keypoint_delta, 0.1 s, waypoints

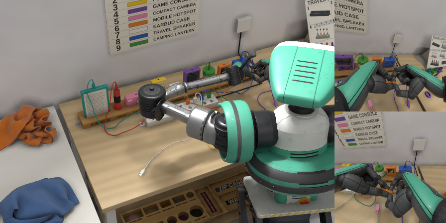R 359 1186 1502, -64 75 -19, -28 0 96, 0, tips 17 36 106, 20 54 107, 6 45 63, -10 43 56, -22 42 51. L 349 1161 1496, 70 65 29, 41 -3 -91, 0, tips 15 -36 126, 16 -54 126, 6 -44 72, -10 -41 65, -21 -39 58. Base. Camera 1324, 0 67 74, 100 -1 0

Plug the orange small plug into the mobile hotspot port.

R498497499503503498501503507t501502499i500497498m500500500r500500500l500500500 L501500501500501499500501499t501481495i502513496m500500497r500500497l501500497 B500500500
